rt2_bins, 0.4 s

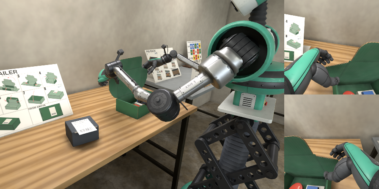R 636 -161 979, 15 70 -69, 98 -21 0, 55, tips 15 12 124, 21 82 126, 4 82 125, -13 82 122, -26 81 111. L 642 163 978, 15 -70 -70, -98 -20 0, 55, tips 15 -12 125, 21 -82 125, 4 -81 126, -13 -82 122, -27 -84 109. Base. Camera -83 905 1308, 53 -77 -36, -81 -59 6

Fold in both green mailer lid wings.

0 128 128 128 128 128 128 135 128 132 128 128 124 128 128 124 128 128 124 128 128 129 128 128 128 128 128 128 128 136 128 124 128 128 133 129 128 132 128 128 132 128 128 132 128 128 128 128
